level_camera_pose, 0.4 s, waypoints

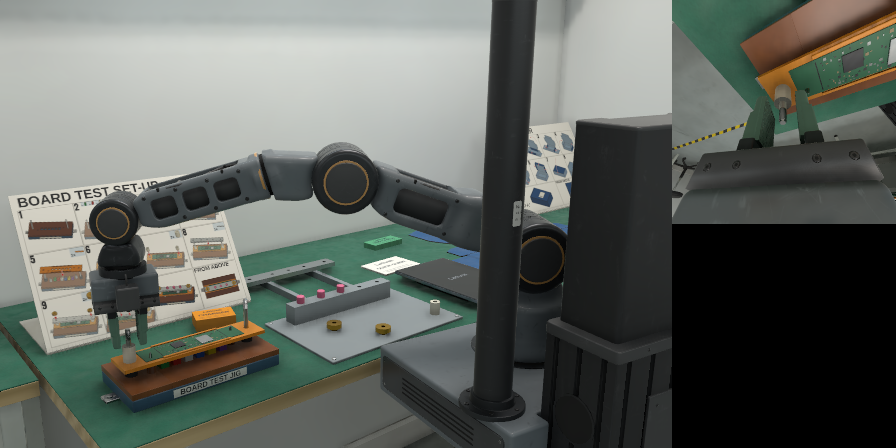R -324 425 975, 0 100 0, 92 0 40, 27. Base. Camera 1322, 0 25 97, 100 1 0
R419606494500600500592500540027 B500500500

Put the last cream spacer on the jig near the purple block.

R427596499499600500592500540027
